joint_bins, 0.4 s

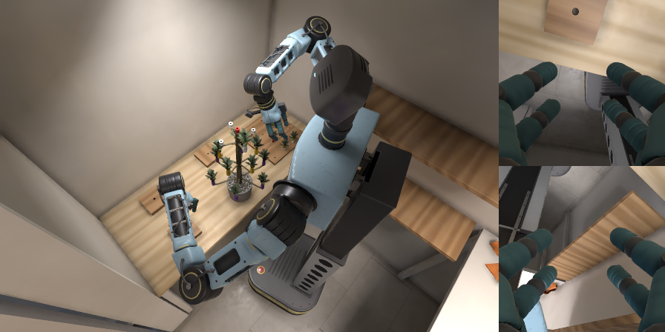R joints 113 45 -101 131 128 -95 150, 245 -145 437, -39 -16 -91, 40 -92 -1, 46, tips 18 -31 131, 19 31 131, -19 31 131, -19 -31 131. L joints 31 49 -41 110 57 -100 132, 430 245 244, 0 0 -100, 0 -100 0, 39, tips 19 28 131, 19 -28 131, -19 -28 131, -19 28 131. Torso joints 817. Base. Camera 16 495 1201, 27 -49 -83, -87 -50 1

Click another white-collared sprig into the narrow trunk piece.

108 162 94 137 58 123 55 105 128 128 128 128 128 128 128 128 128 128 128 128 128 128 128 128 128 128 128 89 128 128 128 128 128 128 128 128 128 128 128 128 128 128 128 128
